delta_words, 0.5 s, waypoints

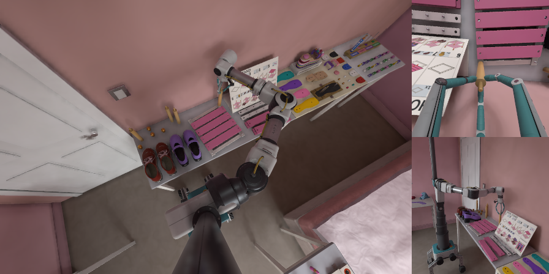R 104 943 712, -4 100 7, -100 -4 -2, 21, tips 0 -16 199, 15 8 199, -14 9 199. Base. Camera 1148, 0 93 36, 100 0 0

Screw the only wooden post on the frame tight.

R away 1 tipnear 3 cw 72 tipleft 6 close 15t500513496i480492493m516489493 B500500500
